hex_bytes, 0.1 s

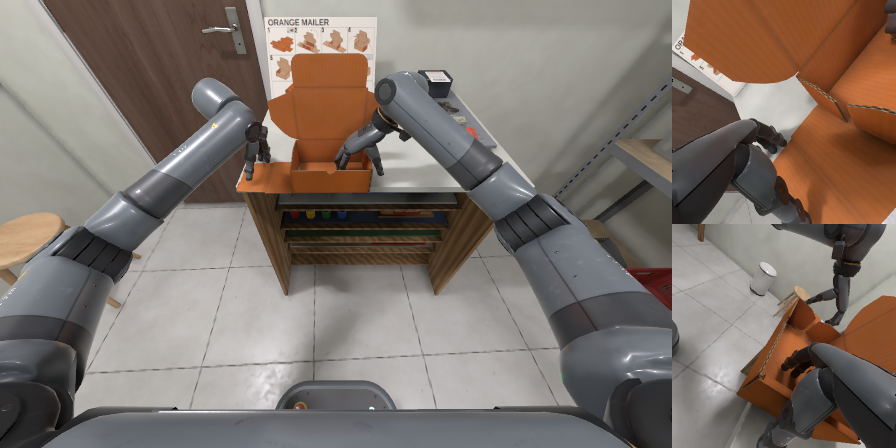R 69 399 525, 13 99 4, -99 13 9, 90, tips 17 -6 124, 28 100 125, 6 100 125, -17 100 121. L -229 404 559, -14 98 -11, -16 -13 -98, 90, tips 17 7 124, 28 -99 124, 6 -100 125, -17 -100 121. Base. Head 0 50. Camera 1227, 0 77 64, 100 0 0

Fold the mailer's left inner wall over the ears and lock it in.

8028068337FD7FB7E410D8008008008008008008008008008008008007D58817948788267F60008008407F38007C07F38007C08007F37C0800800800800800800
